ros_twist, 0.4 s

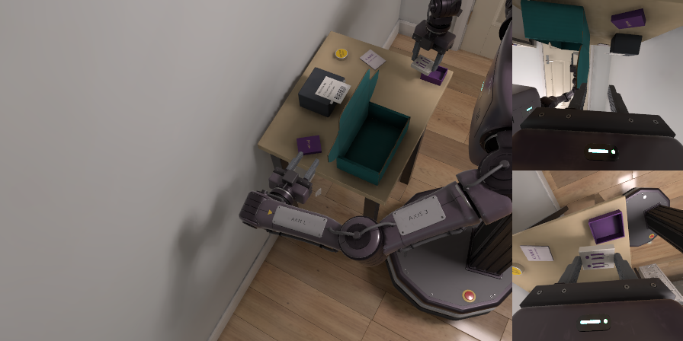R 278 -324 931, 8 20 -98, -91 41 1, 62. L 519 138 1007, -20 -96 -17, 98 -21 0, 40. Base. Camera 271 695 2184, 28 -37 -88, -93 -33 -16

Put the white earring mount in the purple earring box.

right_twist: {linear: {x: -0.087, y: -0.045, z: -0.067}, angular: {x: 0.01, y: 0.00, z: 0.44}}
right_gripper: {position: 0.059}
left_twist: {linear: {x: -0.001, y: 0.001, z: 0.000}, angular: {x: 0.00, y: 0.00, z: 0.00}}
left_gripper: {position: 0.040}
cmd_vel: {linear: {x: 0.000, y: 0.000}, angular: {z: 0.000}}
